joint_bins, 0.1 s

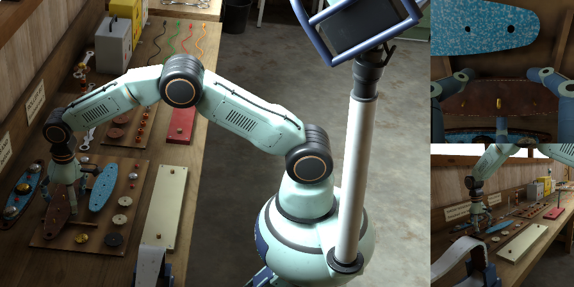R joints 8 48 69 2 55 -60, 601 -92 22, 0 0 -100, 64 77 0, 87, tips 0 -51 147, 43 22 147, -48 27 147. Torso joints 273. Base. Camera 379 1095 1090, -12 -80 -59, -99 9 8

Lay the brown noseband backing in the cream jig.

128 126 128 128 130 128 129 128 128 128 127 129 128 128 128 128 128 128 128 128
